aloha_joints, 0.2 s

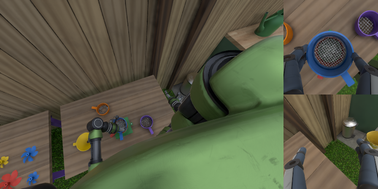R joints 71 -26 98 72 -64 21, 316 -484 125, 55 -59 -60, -78 -62 -10, 126, tips 0 -75 146, 12 74 147, -12 74 147. L joints -16 -20 110 43 -102 47, 307 44 133, 19 -30 -93, -83 -55 0, 108, tips 0 62 146, 12 -62 147, -12 -63 147. Torso joints 722. Base. Camera 85 -30 987, 39 -22 -90, -49 -87 0
[-0.285, -0.341, 1.916, 0.754, -1.780, 0.824, 0.85, 0.000, 0.062, 0.146, 0.012, -0.062, 0.147, -0.012, -0.063, 0.147, 1.246, -0.453, 1.717, 1.262, -1.110, 0.366, 1.00, 0.000, -0.075, 0.146, 0.012, 0.074, 0.147, -0.012, 0.074, 0.147, 0.722, 0.000, 0.000, 0.000]

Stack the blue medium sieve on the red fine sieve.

[-0.273, -0.345, 1.883, 0.759, -1.757, 0.778, 0.74, 0.000, 0.055, 0.147, 0.012, -0.055, 0.148, -0.012, -0.055, 0.148, 1.246, -0.453, 1.717, 1.262, -1.110, 0.366, 1.00, 0.000, -0.075, 0.146, 0.012, 0.074, 0.147, -0.012, 0.074, 0.147, 0.722, 0.000, 0.000, 0.000]
